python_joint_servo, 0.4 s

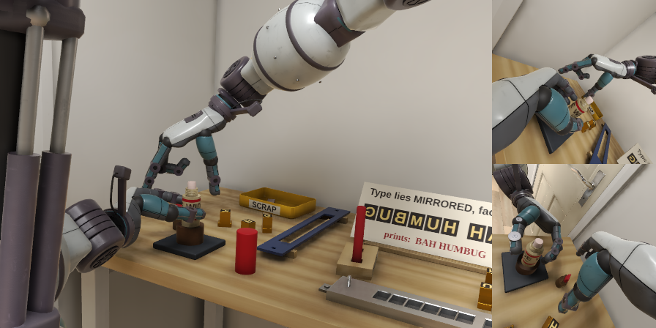R joints 90 1 -117 65 -37 50 87, 597 247 93, 1 9 -100, -61 79 7, 83, tips 22 -12 152, 23 128 153, 8 54 99. L joints -20 0 -1 116 -41 -10 125, 510 182 77, 83 -53 -17, -53 -85 1, 47, tips 21 -24 153, 30 -92 155, 6 -91 154. Torso joints 568. Base. Camera -330 -309 366, 90 40 -20, 41 -91 5
right.servo_j([1.574, 0.017, -2.046, 1.127, -0.638, 0.877, 1.523])
right.gripper.move(0.083)
right.move_thumb(0.022, -0.012, 0.152)
right.move_index(0.023, 0.128, 0.153)
right.move_middle(0.008, 0.054, 0.099)
left.servo_j([-0.349, 0.001, -0.021, 2.025, -0.713, -0.167, 2.185])
left.gripper.move(0.047)
left.move_thumb(0.021, -0.024, 0.153)
left.move_index(0.030, -0.092, 0.155)
left.move_middle(0.006, -0.091, 0.154)
torso.move(0.568)
base.move(0.000, 0.000, 0.000)

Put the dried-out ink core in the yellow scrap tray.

right.servo_j([1.583, 0.025, -2.047, 1.146, -0.640, 0.862, 1.534])
right.move_thumb(0.022, -0.010, 0.153)
right.move_index(0.022, 0.125, 0.154)
right.move_middle(0.008, 0.054, 0.093)
left.move_index(0.030, -0.091, 0.155)
